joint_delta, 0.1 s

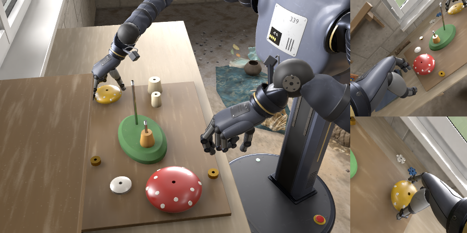R joints 55 68 -70 104 46 -55 51, 554 -359 39, 0 0 -100, 100 -8 0, 96, tips 15 -12 123, 24 106 124, 6 106 125, -10 40 66, -21 39 60. L joints 64 66 -50 126 75 -75 26, 470 219 215, 0 0 -100, -86 50 0, 54, tips 15 -12 124, 23 -81 125, 6 -81 126, -10 -40 66, -21 -39 59. Torso joints 623. Base. Camera 859 674 793, -38 -67 -64, -87 50 -1

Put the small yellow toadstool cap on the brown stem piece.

R490496498493489511506500t500500500i500499500m500500500r500500500l500500500 L500500500500500500500501t500500500i500500500m499499500r500500499l500500499
